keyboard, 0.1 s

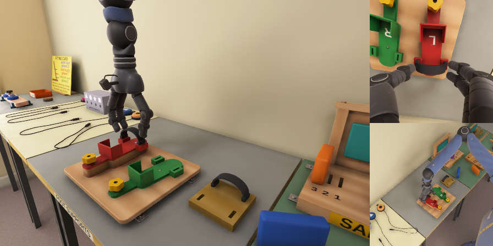R -164 224 589, 0 100 0, -82 0 57, 77, tips 0 -50 177, 15 49 178, -15 49 178. Camera 1112, 0 34 94, 100 0 0

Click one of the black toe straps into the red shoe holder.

> r1 x16
